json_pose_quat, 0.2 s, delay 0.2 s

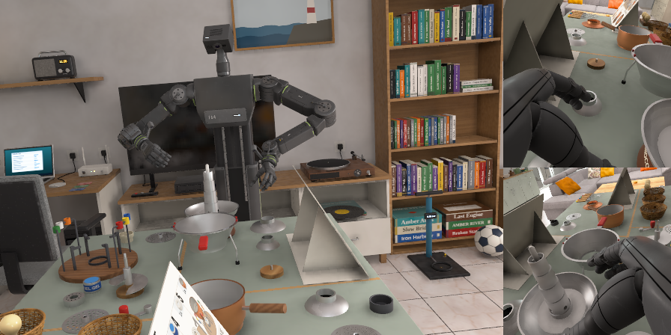R 486 -196 1041, -11 78 -61, 99 15 1, 81, tips 13 -10 103, 18 89 104, 3 90 105, -11 90 102, -24 88 86. L 496 149 909, 41 -60 -69, -84 -55 -2, 73, tips 13 4 104, 20 -82 106, 6 -82 105, -9 -34 55, -18 -33 50. Base. Camera 2226 288 1348, -98 -9 -20, -7 99 -8
{"right": {"position": [0.486, -0.196, 1.041], "rotation": [0.331, -0.586, -0.681, -0.289], "gripper": 0.081, "thumb": [0.013, -0.010, 0.103], "index": [0.018, 0.089, 0.104], "middle": [0.003, 0.090, 0.105], "ring": [-0.011, 0.090, 0.102], "little": [-0.024, 0.088, 0.086]}, "left": {"position": [0.496, 0.149, 0.909], "rotation": [0.177, 0.806, -0.442, 0.350], "gripper": 0.073, "thumb": [0.013, 0.004, 0.104], "index": [0.020, -0.082, 0.106], "middle": [0.006, -0.082, 0.105], "ring": [-0.009, -0.034, 0.055], "little": [-0.018, -0.033, 0.050]}, "base": [0.000, 0.000, 0.000]}

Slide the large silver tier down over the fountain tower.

{"right": {"rotation": [0.332, -0.586, -0.681, -0.288]}, "left": {"position": [0.468, 0.215, 0.834], "rotation": [0.175, 0.825, -0.384, 0.376], "thumb": [0.013, 0.003, 0.104]}}
